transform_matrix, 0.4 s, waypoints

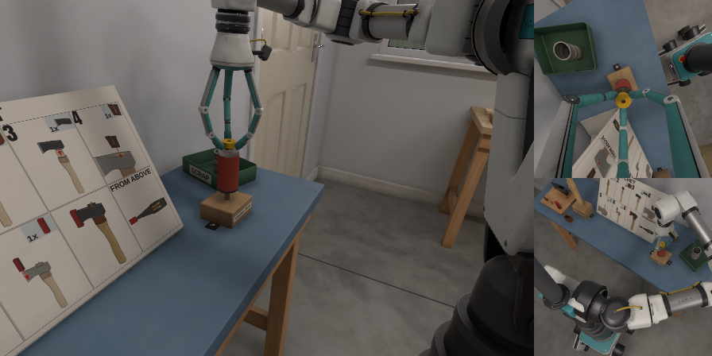R 483 -190 170, 0 0 -100, -48 88 0, 24, tips 0 -18 199, 16 10 199, -16 10 199. Camera 246 392 392, 23 -87 -43, -95 -29 8
matrix: -0.875 -0.484 0.001 0.483 -0.484 0.875 0.001 -0.190 -0.002 0.000 -1.000 0.170; gripper: 0.024; thumb: 0.000 -0.018 0.199; index: 0.016 0.010 0.199; middle: -0.016 0.010 0.199

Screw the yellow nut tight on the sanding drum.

matrix: -0.934 0.356 0.002 0.483 0.356 0.934 0.001 -0.189 -0.001 0.002 -1.000 0.170; gripper: 0.009; thumb: 0.000 -0.008 0.196; index: 0.004 0.004 0.195; middle: -0.004 0.002 0.195
